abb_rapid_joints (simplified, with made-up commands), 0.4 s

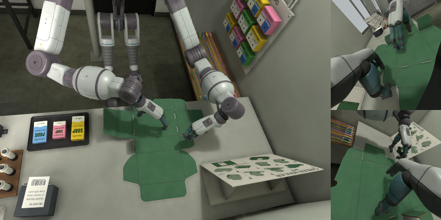R joints 67 24 -61 100 51 -67 4, 670 104 54, 0 0 -100, 53 85 0, 119, tips 21 -14 152, 30 129 154, 6 130 155. L joints 55 25 -6 75 66 -93 -65, 781 301 56, 4 -10 -99, -31 94 -10, 30, tips 23 -23 141, 24 -92 137, 8 -54 93. Torso joints 510. Base. Camera 1132 -73 1005, -46 23 -86, 19 97 16
T_ROB_R: MoveAbsJ [67.3,23.7,-60.9,99.8,51.4,-66.6,3.8], v10, fine, tool0;
T_ROB_R: g_MoveTo 119.0;
T_ROB_R: Set_thumb [21.2,-13.7,151.6];
T_ROB_R: Set_index [30.1,129.3,153.7];
T_ROB_R: Set_middle [5.7,130.2,154.8];
T_ROB_L: MoveAbsJ [54.5,25.4,-6.1,75.0,66.2,-92.8,-64.6], v10, fine, tool0;
T_ROB_L: g_MoveTo 30.0;
T_ROB_L: Set_thumb [23.1,-22.7,141.2];
T_ROB_L: Set_index [24.2,-91.9,137.2];
T_ROB_L: Set_middle [8.5,-54.2,93.1];
Set_torso [509.6];
Set_base [0.0,0.0,0.0];

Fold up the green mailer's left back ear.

T_ROB_R: MoveAbsJ [67.3,23.7,-60.9,99.8,51.4,-66.5,3.8], v10, fine, tool0;
T_ROB_R: g_MoveTo 118.5;
T_ROB_R: Set_thumb [21.3,-13.7,151.6];
T_ROB_R: Set_index [30.2,129.3,153.9];
T_ROB_R: Set_middle [5.8,130.4,154.8];
T_ROB_L: MoveAbsJ [58.1,24.6,-7.6,67.5,66.2,-92.3,-69.4], v80, fine, tool0;
T_ROB_L: g_MoveTo 30.4;
T_ROB_L: Set_thumb [24.0,-23.0,134.9];
T_ROB_L: Set_index [24.6,-93.1,136.5];
T_ROB_L: Set_middle [8.5,-54.3,93.9];
